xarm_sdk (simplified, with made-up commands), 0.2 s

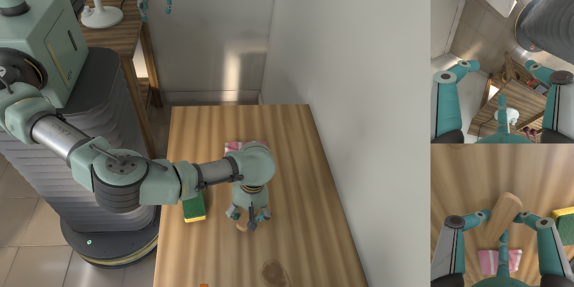R 597 -354 848, 0 0 -100, -84 55 0, 39, tips 0 -32 146, 20 15 145, -20 15 144. L 299 321 1095, 0 0 -100, -42 -91 0, 89, tips 0 53 147, 45 -26 147, -46 -27 147. Camera 503 -720 1602, 1 63 -77, 100 -2 0
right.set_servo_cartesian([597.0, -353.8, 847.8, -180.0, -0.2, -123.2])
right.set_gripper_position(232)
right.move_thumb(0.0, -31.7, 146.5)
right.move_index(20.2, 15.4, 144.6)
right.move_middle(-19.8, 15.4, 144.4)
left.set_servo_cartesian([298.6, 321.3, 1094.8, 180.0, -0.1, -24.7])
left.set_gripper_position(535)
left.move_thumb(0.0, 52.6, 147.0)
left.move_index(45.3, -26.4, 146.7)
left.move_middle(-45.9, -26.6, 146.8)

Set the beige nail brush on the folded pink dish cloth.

right.set_servo_cartesian([600.3, -298.9, 862.5, -180.1, -0.3, -123.1])
right.set_gripper_position(145)
right.move_thumb(0.0, -20.3, 143.0)
right.move_index(15.4, 8.6, 142.0)
right.move_middle(-15.0, 8.5, 141.9)
left.set_servo_cartesian([298.4, 321.6, 1094.8, 180.0, -0.1, -24.7])
left.set_gripper_position(536)
left.move_index(45.3, -26.6, 146.7)
left.move_middle(-46.4, -26.1, 146.5)
